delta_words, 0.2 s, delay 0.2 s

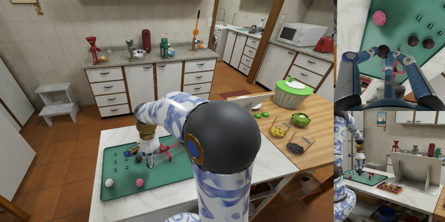R -74 561 392, -1 100 1, -21 -1 98, 14, tips 0 -35 146, 6 1 147, -5 1 147. Base. Camera 651, 0 61 79, 100 0 0

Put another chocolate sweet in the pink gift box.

R right 98 away 7 tipnear 1 tipright 1 open 7t500513496i479490485m520490485 B500500500
